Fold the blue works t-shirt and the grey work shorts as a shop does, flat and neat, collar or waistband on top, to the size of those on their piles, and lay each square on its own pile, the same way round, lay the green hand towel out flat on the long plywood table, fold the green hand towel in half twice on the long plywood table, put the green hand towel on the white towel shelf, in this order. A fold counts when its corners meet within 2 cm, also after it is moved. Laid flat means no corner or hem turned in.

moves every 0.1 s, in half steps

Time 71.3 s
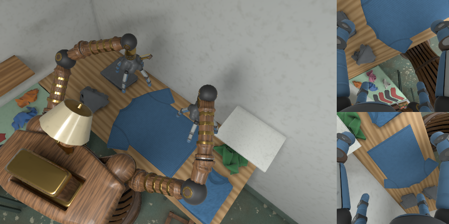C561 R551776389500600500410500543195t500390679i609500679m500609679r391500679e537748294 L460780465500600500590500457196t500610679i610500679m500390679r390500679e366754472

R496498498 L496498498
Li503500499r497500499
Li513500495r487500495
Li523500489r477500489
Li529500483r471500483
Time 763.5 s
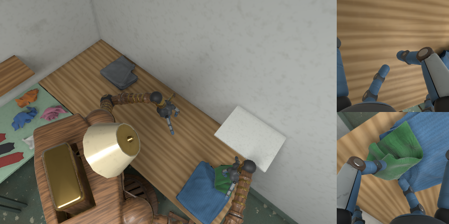C561 R626890345492600503408492539045t500467679i644500659m500532679r355500659e581829251 L525875452542591503590458506031t500525679i644500660m500475679r354500658e407862471

R511522505504512502500
R509516504502510501500
R505510502
R502506501500502500500
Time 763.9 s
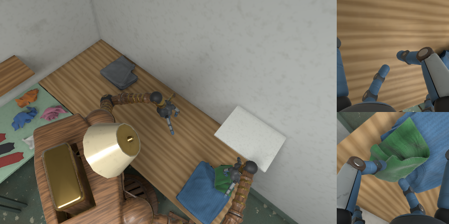C561 R628895346491599504411490545045t500467679i644500659m500532679r355500659e581831253 L525875452542591503590458506031t500525679i644500660m500475679r354500658e406862470

R500502500500502500500
hold
hold
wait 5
R501500498
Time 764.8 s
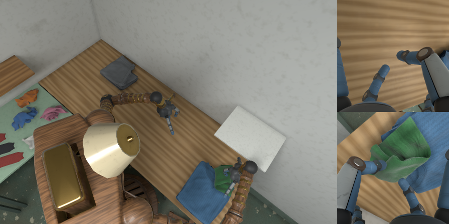C561 R628895346491599504412490546045t500467679i644500659m500532679r355500659e581831253 L525875452542591503590458506031t500525679i644500660m500475679r354500658e406862470

R501504498
R498508499
R498512499
R498516499
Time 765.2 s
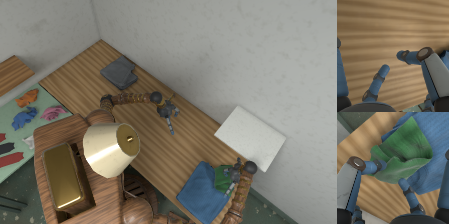C561 R629897346491599504412490546045t500467679i644500659m500532679r355500659e581832254 L525875452542591503590458506031t500525679i644500660m500475679r354500658e406862470

R498520499
R498524499
R500524500
R500522500
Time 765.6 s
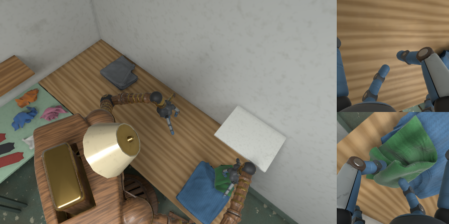C561 R629903347490599504412489546045t500467679i644500659m500532679r355500659e580834254 L525875452542591503590458506031t500525679i644500660m500475679r354500658e406862470

R500520500
R498518499
R499514497
R499508497
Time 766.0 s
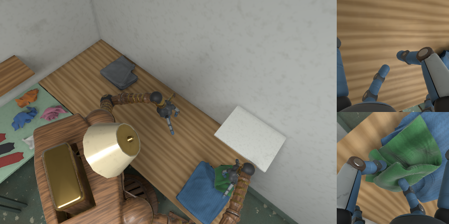C561 R629907347491599504412490546045t500467679i644500659m500532679r355500659e580836255 L525875452542591503590458506031t500525679i644500660m500475679r354500658e406862470

R498504499
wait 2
Rm500501500
hold
Rt500504500i502500498m500497500
Rt500506499m500495500
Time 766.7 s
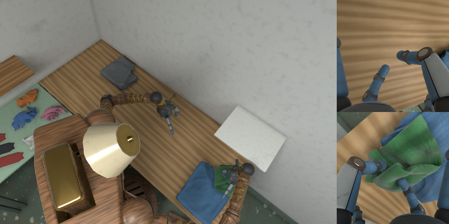C561 R629907347491599504412490546044t500468679i644500659m500532679r355500659e580836255 L525875452542591503590458506031t500525679i644500660m500475679r354500658e406862470

Rt500506499
Rt500505500m500495500
Rt500504500m500495500
Rt500504500m500495500
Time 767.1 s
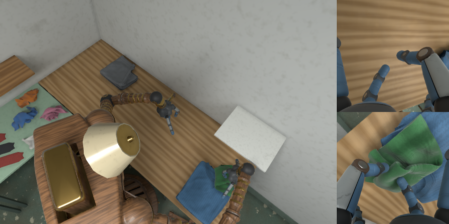C561 R629907347491599504412490546031t500475679i644500660m500526679r355500659e580836255 L525875452542591503590458506031t500525679i644500660m500475679r354500658e406862470

Rt500505500m500494500
Rm500494499
Rt500505500m500494499
Rt500505500m500494499
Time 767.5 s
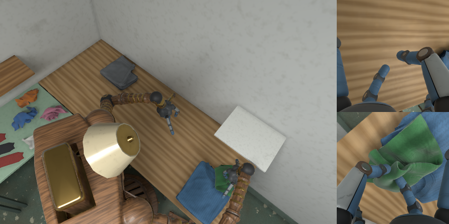C561 R629907347491599504412490546020t500481679i644500660m500520679r355500659e580837255 L525875452542591503590458506031t500525679i644500660m500475679r354500658e406862470

Rt500505500m500495500
Rt500505500m500495500
Rt500506500m500494500
Rt500506499m500493499
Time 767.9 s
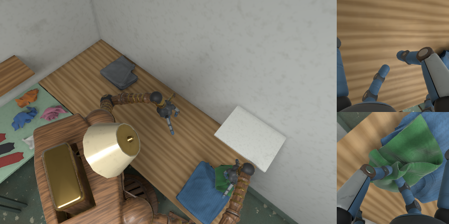C561 R629907347491599504412490546011t500486680i644500660m500517680r355500659e580836255 L525875452542591503590458506031t500525679i644500660m500475679r354500658e406862470

Rt500507499m500492499
Rt500508498m500494498
Rt500506497i502500498m500492496
Rt500512493i499500500m499482490r502500502
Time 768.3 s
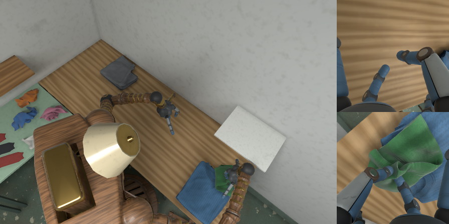C561 R629907347491599504412490546007t500488681i643500660m501515681r355500659e580836255 L525875452542591503590458506031t500525679i644500660m500475679r354500658e406862470

Rt500517490i496500504m499475485r506500505
Rt500518489i493500505m499473484r509500508
Ri493500505r509500507
Ri492500506r508500506
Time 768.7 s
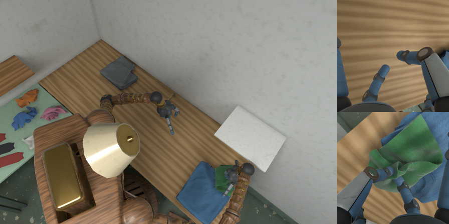C561 R629907347491599504412490546004t500489680i635500666m501513680r364500666e580836255 L525875452542591503590458506031t500525679i644500660m500475679r354500658e406862470

Ri492500505r506500504
Ri493500505
hold
Ri496500502r498500498
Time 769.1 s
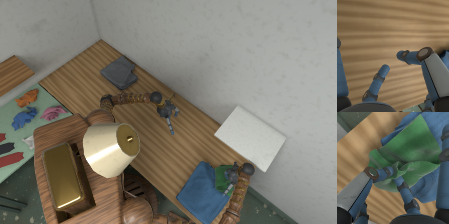C561 R629907347491599504412490546004t500489680i628500672m501513680r374500673e580836255 L525875452542591503590458506031t500525679i644500660m500475679r354500658e406862470

Ri501500499
Ri502500499
Ri498500501
Ri497500501
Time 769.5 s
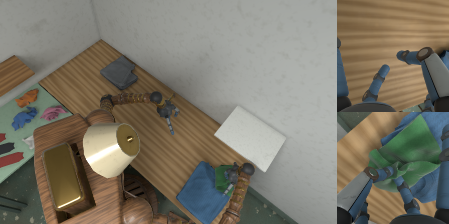C561 R629907347491599504412490546004t500489680i627500672m501513680r377500675e580836255 L525875452542591503590458506031t500525679i644500660m500475679r354500658e406862470

Ri499500500
Ri498500501r494500496
Ri495500502
hold
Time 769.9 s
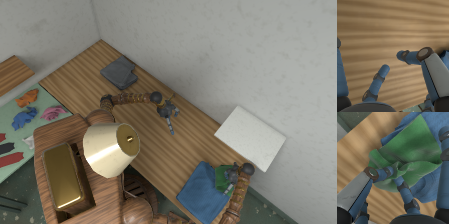C561 R629907347491599504412490546004t500489680i621500675m501513680r377500674e580836255 L525875452542591503590458506031t500525679i644500660m500475679r354500658e406862470

Ri496500502
Ri495500502
hold
Ri497500501
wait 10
R499496497
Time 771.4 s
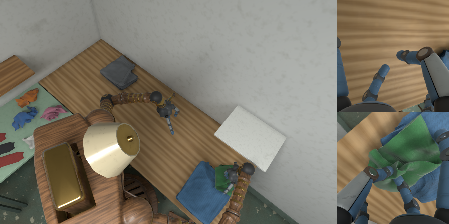C561 R629907347491599504412490546004t500489680i615500677m501513680r376500674e580836255 L525875452542591503590458506031t500525679i644500660m500475679r354500658e406862470

R499490497
R497482497
R495476496501498498500
R493466495501496498500
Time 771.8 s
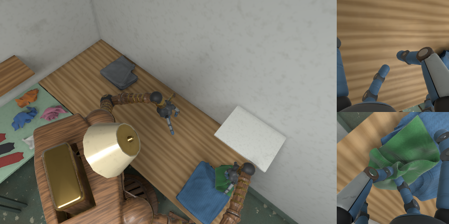C561 R629904347491600505411490545004t500489680i615500677m500513680r376500674e580835254 L525875452542591503590458506031t500525679i644500660m500475679r354500658e406862470

R492460494499496497500
R491458492498496499500
R491460492498494499500
R490460489499490497500
